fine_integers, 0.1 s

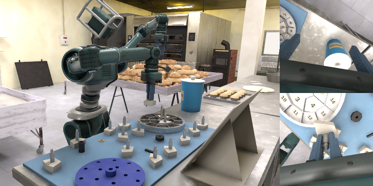R 439 -194 187, 0 0 -100, 80 -60 0, 13. L 356 217 375, 0 0 -100, 0 100 0, 110. Base. Camera 781 -1221 436, -35 91 -21, 93 37 3
43937,-19401,18685,28036,14104,-46,1313,35584,21733,37479,-28,31409,-3,11000,0,0,0

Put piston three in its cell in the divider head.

43248,-13751,18585,27591,14953,-44,13,35568,21746,37477,-28,31409,-18,11000,-6,0,0
